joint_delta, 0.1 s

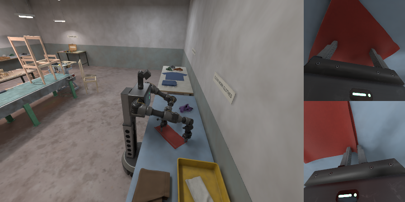R joints 78 -2 -123 41 -60 16 6, 623 -131 14, -1 -2 -100, 73 69 -2, 19. L joints 65 3 -103 105 -83 -28 172, 338 30 14, 1 0 -100, 36 93 0, 99. Torso joints 811. Base. Camera 393 -1255 1180, -15 85 -50, 98 18 2

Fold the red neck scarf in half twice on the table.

R494492493481504509495497 L498500499496502500497501 B500500500
